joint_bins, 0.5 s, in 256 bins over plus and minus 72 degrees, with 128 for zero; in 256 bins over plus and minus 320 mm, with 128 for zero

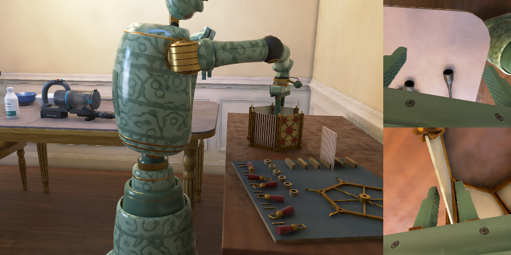R joints 107 -1 -112 61 133 -88 134, 567 11 118, 0 0 -100, -77 -64 0, 24. L joints 20 86 8 130 150 -135 62, 341 392 241, 1 0 -100, -50 -87 0, 110. Torso joints 275. Base. Camera -174 -1359 435, 23 94 -25, 97 -24 1

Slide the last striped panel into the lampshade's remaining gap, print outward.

139 132 132 133 138 117 133 57 128 128 128 128 128 128 128 255 128 128 128 128
